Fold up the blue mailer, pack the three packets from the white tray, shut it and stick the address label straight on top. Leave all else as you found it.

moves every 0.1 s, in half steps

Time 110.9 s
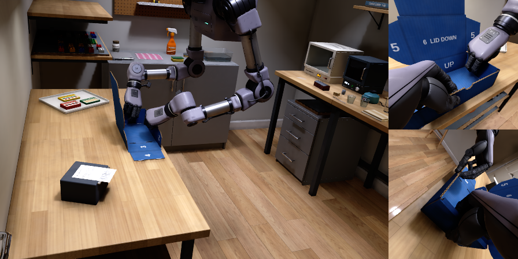C525 R443665624473596497538508408014t514532624i522562624m505560624r488543555l472540551e511612687 L471659599489583555599502516000t516460624i521447625m505449624r488457555l472460551e577604589

R503522507503500499500i499494499
Rt503516495
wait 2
R503524507
R503528507
R503528507
R503528507
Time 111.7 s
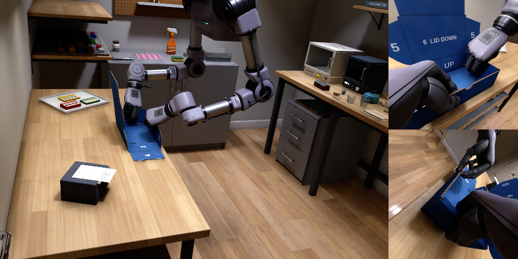C525 R443665624472596498537509408014t514532624i522562625m505560624r488543554l472540551e512612687 L471659599489583555599502516000t516460624i521447625m505449624r488457555l472460551e577604589

hold
hold
R503530509
R503534509
hold
R503534509m500496499
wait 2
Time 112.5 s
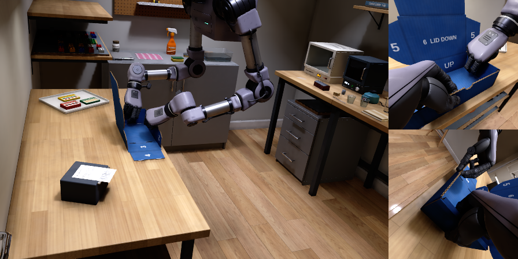C525 R443666624471596498537510408015t515531624i522562625m505560624r488543553l472540551e512612686 L471659599489583555599502516000t516460624i521447625m505449624r488457555l472460551e577604589

R503524509497500493500t503524491i499490496m500492497 Lt498473487m500509495
R503516509493500493500t503529489i499488496m500490496
R505506508489500491500t503527490i499489496m500491496
R505498508488500490500t502520494i499492498m500494498r500500502
R504492505487500491500t501507498i500497499m500498499r500499500
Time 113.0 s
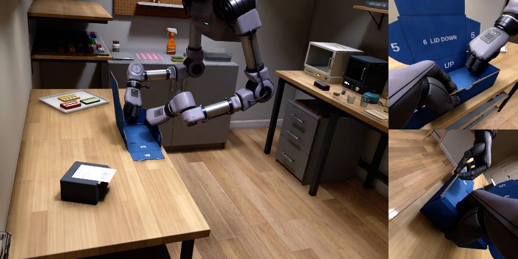C525 R443665624474596492538503408015t514531625i522561625m505560624r488544555l472540551e511612689 L471659599489583555599502516000t515460624i521447625m505449624r488457555l472460551e577604590

R503488502488500492500t500501500i500499500m500499500r500500499
R501494498497502498500t500501500i500500499m500500499
R502502497506504502500t500503499i500498499m500498499r500500499
R501506498
R501502503498500499500t501509498i500500501m500500501r501497511l501498509
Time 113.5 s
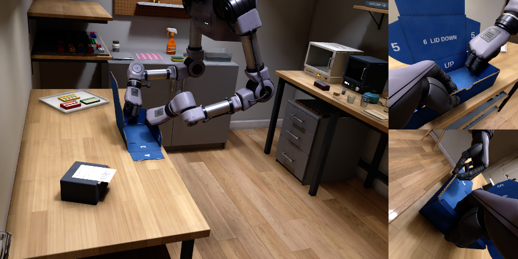C525 R444664624475597493536503407017t514529625i522562625m505560624r488543554l472540551e511612689 L471659599489583555599502516000t515460624i521447625m505449624r488457555l472460551e578604589

R498500506492498497500t503520494i500495499m500496499r500497510l501498507
R498496506489498495500t504529489i499489496m500490495r500499505l500499502
R498494506486496493500t504531487i499486494m500487493r500501499
R497490505482494491500i499488495
R498486503486496493500i499489496m500490495r500501498l500500498
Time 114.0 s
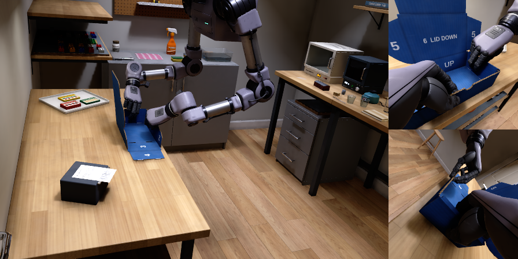C525 R443662625480596481540490409009t515535624i522559624m505558623r488542559l473538555e508612693 L472659599489583555599502517000t515460624i521447625m505449624r488457555l472460551e578604590

R498488503489498495500t503528488m500489495r500501498l500501498
R499492502r500500498l500501498
R499492502l500501498
hold
hold
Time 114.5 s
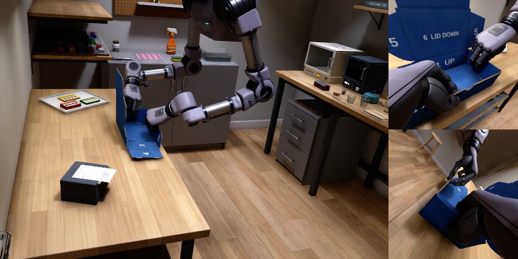C525 R443661626481596478540487409009t514535624i522560624m505559624r488543557l472539552e507612695 L472659599489583555599502517000t515460624i521447625m505448624r488457555l472460551e578604590

R500496500t503527488r500500499l500501499
hold
R500496500500500500500t503524490i499490496m500489495l500501499
R501502496512502503500t503521492i499491497m500491496
R502508494525504509500t502518493i499493497m500492496 Lt500473487m500511494
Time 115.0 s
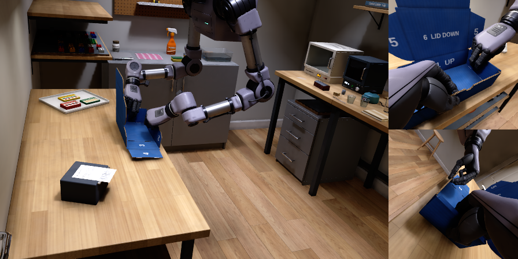C525 R443661625479596484540493409009t515535624i522559624m505558624r488544556l472540551e508612694 L471659599489583555599502517000t514460624i521447625m505448624r488457555l472460551e578604590

R503512495528506511500t502517495i500494498m500493497
R505516496525504509500t502515495m500494497
R506522499516502505500i500496499m500495498
R506528502t502515495m500496498
R507526504m500497499
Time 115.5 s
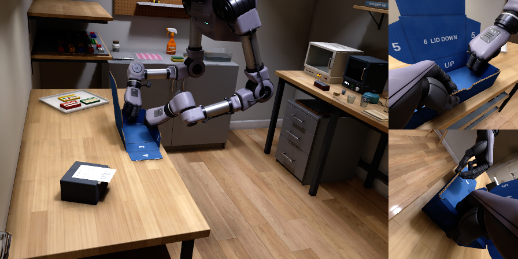C525 R443665625472596498537509408009t514534624i522559624m505558623r488544555l472540551e512612687 L471659599489583554599502516000t514460624i521447625m505448624r488457555l472460551e577604589

R505522503t502514496
R505520503i500496499
Rt503515495i500497499m500498500
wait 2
R507522504 Lt501473488m500510495
R507524504
R507526504
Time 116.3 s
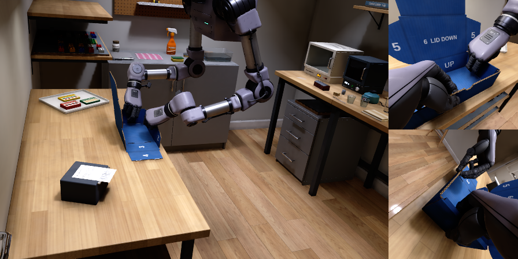C525 R443665625471596498537509408011t514533624i522560624m505558623r488543554l472540551e512612687 L471659599489583554599502516000t515460624i521447625m505448624r488457555l472460551e577604589

R506526506501500496500
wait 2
R506528506
R506530506
R506532506
Rt502516495
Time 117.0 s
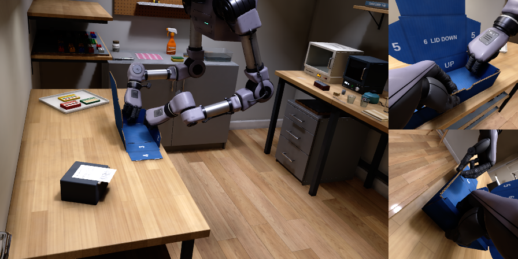C525 R443665624470596498537510408011t515532624i522559624m505558623r488543553l472540551e512612687 L471659599489583554599502516000t515460624i521447625m505448624r488457555l472460551e577604589

hold
hold
R505518508497504493500t503524491i499494498m500494497r500500504 Lt502473487
R502504508497508493500t504530488i499490497m500491496
R500498507494508494500t504531487r500500503
R498492506494508494500i499490496m500491496 L506512502
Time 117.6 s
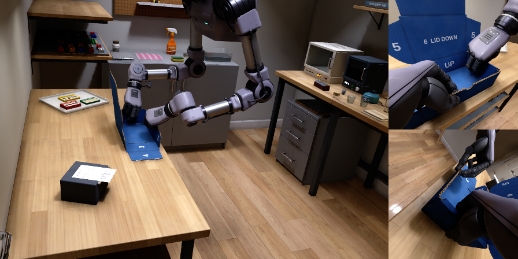C525 R443665625471596499534509406009t514534624i521558624m505557623r488543555l472540551e512612687 L471659598489583554599502516000t515460624i521447625m505448624r488457555l472460551e577604589

L503512502
R498496503m500490495 L500512500
R498498503492500495500 L498512499
R497496505486498493500 L497510498
R496496507479496491500
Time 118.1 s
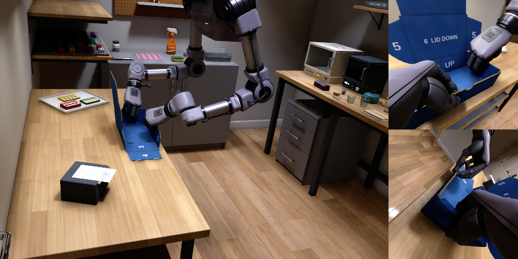C525 R443664625474596495533504406008t514534624i521557624m505557624r488544556l472540551e511612689 L471659598490583554599502516000t515460624i521447625m505449624r488457555l472460551e576605589

R496496507475494491500
R496496507473494490500 L500512500
R495496508474494488500
R496496507478496490500
R496498507483498494500
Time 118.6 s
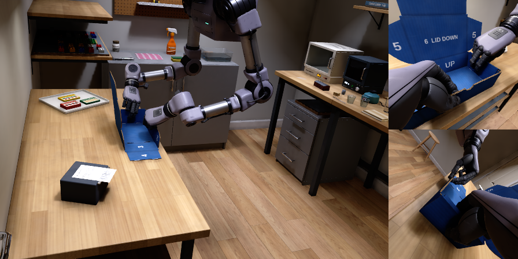C525 R442663626482595475538484409007t515535624i521557624m505557624r488544556l472540551e507612695 L470659598490583554599502516000t515460624i521448625m505449624r488457555l472460551e576605589

R497498505489498495500
hold
hold
R499500502506504502500
R501502498518508505500
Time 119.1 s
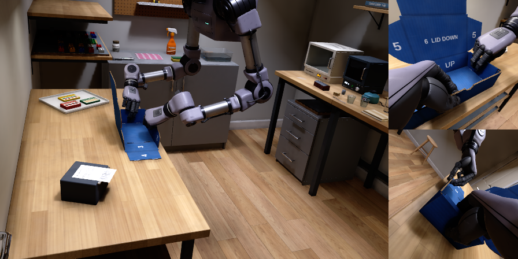C525 R442663626482595473539482410007t515535624i521558624m505557624r488544557l472540551e506612696 L470659598490583554599502516000t515460624i521448625m505449624r488457555l472460551e576605589

R502504497526508507500
R503506495528506509500
R503508495525504509500t502527488m500490494
R502510497523504508500
R501512498516502505500
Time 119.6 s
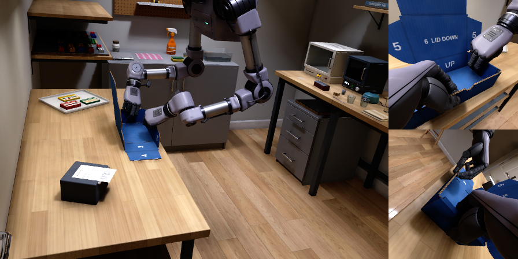C525 R442664626473596497534506406005t514537624i521557623m505556622r488543556l472540551e511612689 L470659598490583555599502516000t515460624i521448625m505449624r488457555l472460551e576605589

R501516498i499492498m500492497
R500516500
R500518500t504527488m500494498
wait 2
R502520501t504525489i500494497m500494498
R502524501t503522491i500495498m500496499
R502526501t503520492i500496499
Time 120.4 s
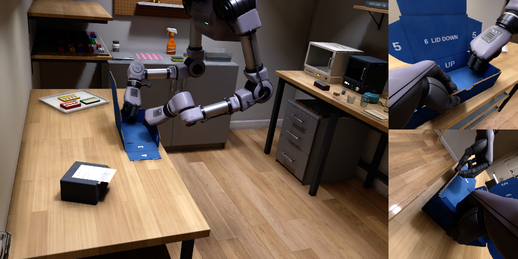C525 R442664625472596499534509406004t515537624i521556623m505555622r488543555l472540551e512612688 L470659598490583554599502516000t515461624i521448625m505449624r488457555l472460551e576605589

Rt503519492i500497499m500497499
Rt502518493m500498500
R502524501i500498499
Rt502517494
hold
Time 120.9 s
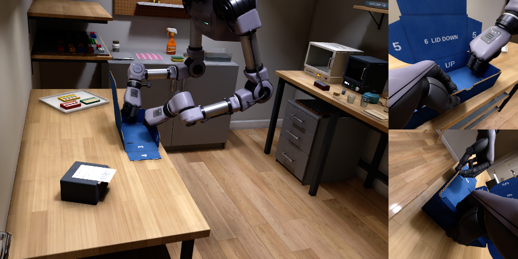C525 R442665625471596500534510407005t515536624i521556623m505555623r488543554l472540551e512612687 L470659598490583555599502516000t515461624i521448625m505449624r488457555l472460551e576605589

hold
R501526503i500499500
R501528503t502516495
R502530504m500499500
R502530504
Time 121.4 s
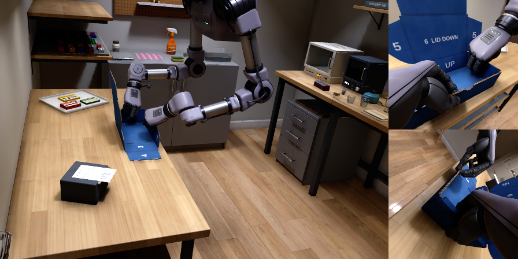C525 R442665625470595499534510407006t515535624i521556623m505555623r488543553l472540551e512612687 L470659598490583555599502516000t515461624i521448625m505449624r488457555l472460551e576605589

Rt502517494
Lt501472486m500508496
hold
hold
R502532504
R502534504
hold
R503534507
hold
R503534507
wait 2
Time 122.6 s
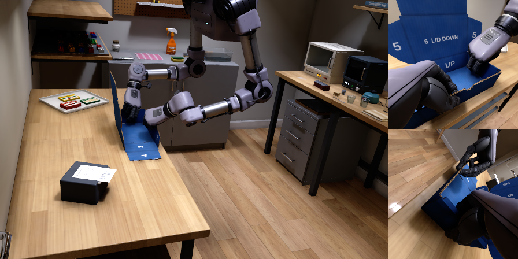C525 R442665625470595500534511407007t515534624i521556623m505555623r488542552l472540551e512612687 L470659598490583554599502516000t515461624i521448625m505449624r488457555l472460551e576605589

R503526507497502491500t501516495i500499500
R503516507494502491500t501514496i500501500m500501500
R503508507491502492500t501513496
R503498507489502491500
R503492507491502492500t501512497
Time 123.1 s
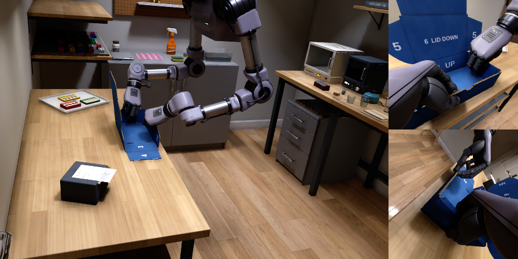C525 R442664625473596496533505406008t514535624i522559624m505558624r488544555l472540551e512612689 L470659598490583554599502516000t515461624i521448625m505449624r488457555l472460551e576605589

R502488504492502495500t502511497
Rt502509497
Ri500497500m500496499
hold
hold
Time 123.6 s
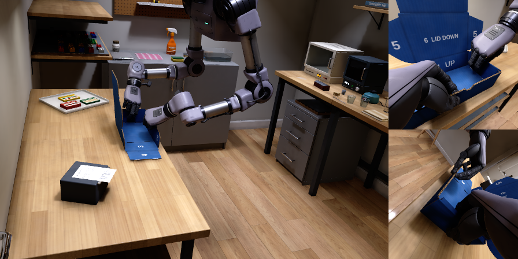C525 R442663626475596493532502405006t515536624i521557624m505557624r488543556l472540551e511612691 L470659598489583554599502516000t515461624i521448625m505449624r488457555l472460551e576605589

Rt501509498
hold
L500510500
L498510499
L495510497
L492512497
Rt502509497i500498499 L492512497
hold
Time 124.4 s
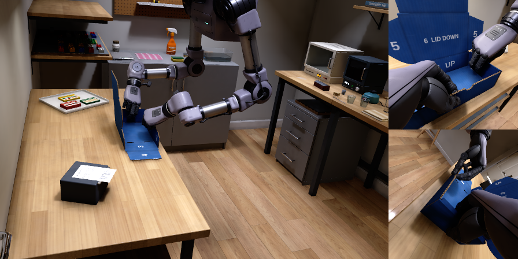C525 R442663626475596493532502405006t514536624i521557624m505557624r488543556l472540551e511612691 L469659598490583555599501516000t515461624i521448625m505450623r488457555l472460551e575605588

L497512498
Rm500496498
hold
Lt503471487m500509495
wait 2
R501506498506498502500t503513495i500496498m500494497
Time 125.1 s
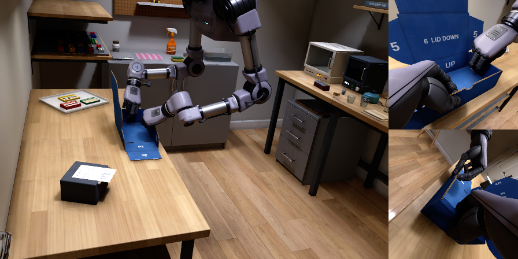C525 R442663626474596494532502405006t514537624i521557624m505557624r488543556l472540551e511612691 L468659598490583554599501516000t516462624i521448625m505451623r488457555l472460551e575606588

R502512497512498503500t503516495i500495498m500493497
R504516498511498502500i500494499
R504518501t503516495
R504518501503500499500i500496499
R503518502503500499500t503517494
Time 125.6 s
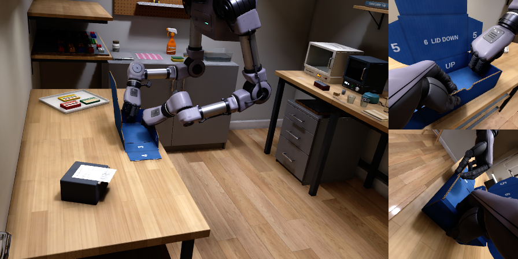C525 R442664625472596499533508406004t515536624i521556624m505555623r488543555l472540551e511612688 L468659598490583554599501516000t516462624i521448625m505451623r488457555l472460551e574606588

hold
R503516502m500496499
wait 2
R503520502
R503524502
R503526502
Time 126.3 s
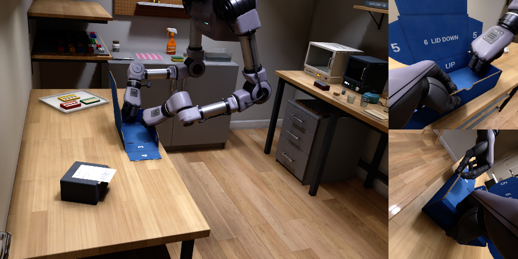C525 R442664625472596499533509406004t515536624i521556624m505555623r488543554l472540551e512612688 L468659598490583554599501516000t516462624i521448625m505451623r488457555l472460551e574606588

R503526502
hold
hold
R504530505
R504532505
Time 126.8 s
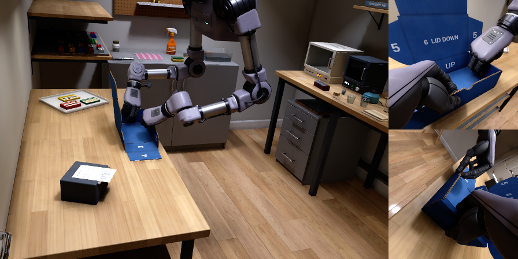C525 R442665625471596499533509406005t515535625i521555624m505554623r488543553l472540551e512612687 L468659598490583554599501516000t516462624i521448625m505451623r488457555l472460551e574606588

R504534505
Rt502519493
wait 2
R505534508t501518494i500499499m500499499
R505536508t501516495i500499500
R505538508t501515495i500500501
Rm500500501
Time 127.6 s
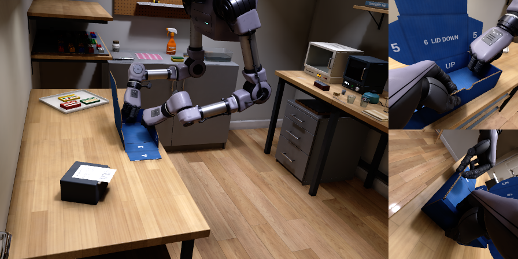C525 R442665624470595499533510406006t515534625i521555624m505554623r488542552l472540551e512612687 L468659598490583554599501516000t516462624i521448625m505451623r488457555l472460551e574606588

Rt501514496
Ri500500499
hold
Rt501514496
R506536509
R506538509
R508540510
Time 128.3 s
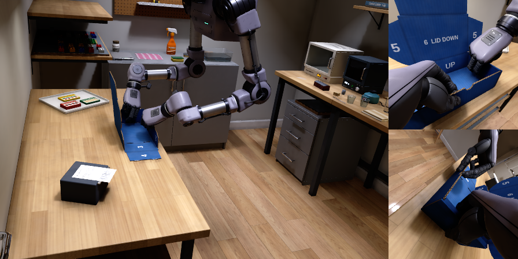C525 R441665624470595499533510406007t515533625i521556624m505555624r488542551l472540551e512612687 L468659598490583554599501516000t516461624i521448625m505451623r488457555l472460551e574606588

R508540510
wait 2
R510544511t502519494i500498499m500498498
R512546510498500492500
R514546512t502520494
hold
Rm500499500
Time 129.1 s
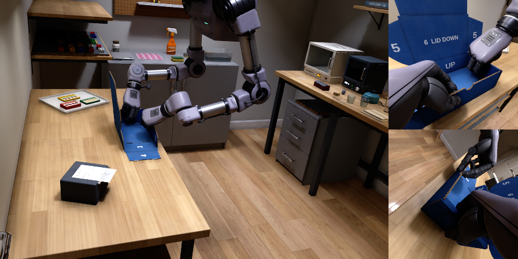C525 R441666624469595499533510406006t515532625i521554623m505553623r488542550l472540551e512612686 L467659597490583554599502515000t516461624i521448625m505451623r488457555l472460551e574606588

R514546512
hold
hold
R516548513
R516552513
Rt502521493
R516552513
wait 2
R513538513497502491500i500499500m500499499
R510528514t502522492
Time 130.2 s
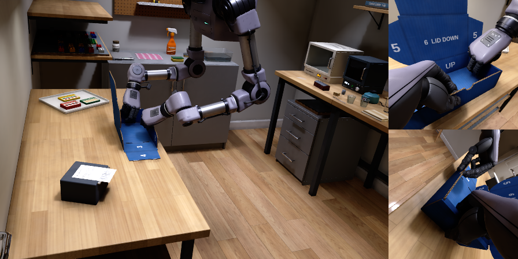C525 R441666624469595500533510406006t515532625i521554623m505553623r488542550l472540551e512612686 L467659597490583554599502515000t516461624i521448625m505451623r488457555l472460551e574606588

R508520513495502490500
Rt502517495r500501503
R508520510495502492500t501505499i500499500m500499500r500500501
R508520510497502493500t500499500i500500499m500500499r500500499
R508518510t500499500i500501500m500501500
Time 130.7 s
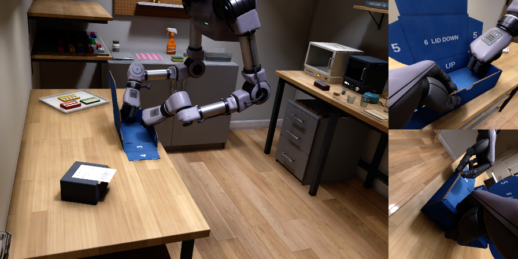C525 R441665624471596498532508405008t514531625i521554623m505554622r488543552l472540551e512612687 L467659597490584554599502515000t516461624i521448625m505451623r488457555l472459551e574606588

R507516512t500501500i500501500m500499500
R507512512m500500501
R507510512t501499500i500503501m500503501r500499502l500499502
R505502510t501497499i500504501m500505501
R505496510m500504500r500499502
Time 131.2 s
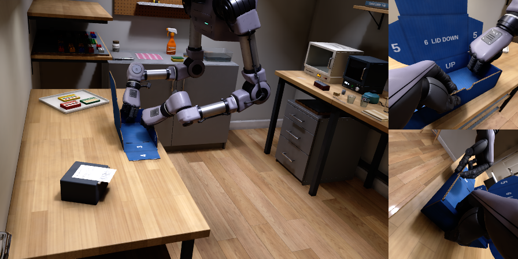C525 R441665625473596499532508406013t515529625i521557624m505557623r488542553l472540552e511612688 L468659598490584554599502515000t516461624i521448625m505450623r488457555l472459551e574606588

R505496508i500501500r500499502
Ri500499500r500498502
hold
hold
hold
R503498499
